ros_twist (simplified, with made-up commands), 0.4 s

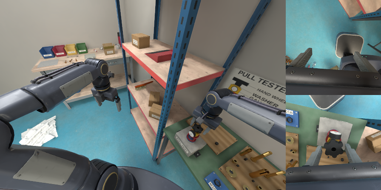R 416 -165 179, 0 0 -100, 49 87 0, 60. L 331 315 267, 0 0 -100, 0 -100 0, 110. Base. Camera 51 28 666, 71 24 -66, 33 -95 0

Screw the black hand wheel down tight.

right_twist: {linear: {x: 0.000, y: 0.001, z: -0.001}, angular: {x: 0.00, y: 0.01, z: 0.00}}
right_gripper: {position: 0.039}
left_twist: {linear: {x: 0.000, y: 0.000, z: 0.000}, angular: {x: 0.00, y: 0.00, z: 0.00}}
left_gripper: {position: 0.110}
cmd_vel: {linear: {x: 0.000, y: 0.000}, angular: {z: 0.000}}
